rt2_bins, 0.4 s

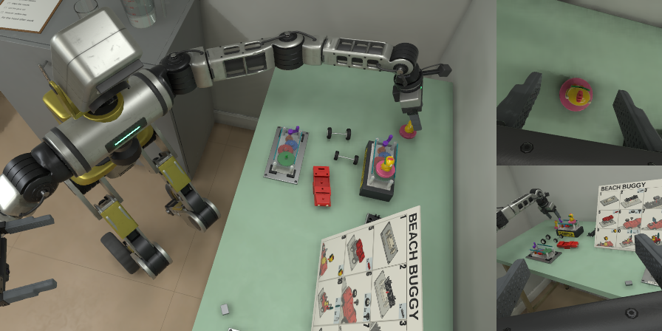R 308 -276 311, 48 87 -7, 87 -48 4, 110. L 570 628 81, 41 23 -88, 49 -87 0, 76. Base. Camera 718 -197 961, -37 37 -85, 72 69 -1

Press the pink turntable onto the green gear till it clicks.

0 128 128 128 128 128 128 0 128 125 101 128 128 128 114 128 128 128
